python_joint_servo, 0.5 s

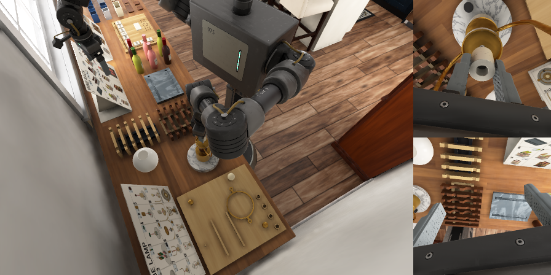R joints 139 40 -129 108 -75 33 149, 483 -344 465, 0 0 -100, 0 -100 0, 110. L joints 101 7 -111 133 -69 -5 149, 340 89 241, 0 0 -100, 90 43 0, 31. Torso joints 868. Base. Camera 678 430 1079, -36 -33 -87, -69 72 0
right.servo_j([2.432, 0.704, -2.258, 1.891, -1.314, 0.569, 2.608])
right.gripper.move(0.110)
left.servo_j([1.756, 0.126, -1.930, 2.323, -1.199, -0.086, 2.596])
left.gripper.move(0.031)
torso.move(0.868)
base.move(0.000, 0.000, 0.000)

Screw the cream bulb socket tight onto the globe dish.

left.servo_j([1.729, 0.123, -1.946, 2.311, -1.200, -0.115, 2.585])
left.gripper.move(0.000)
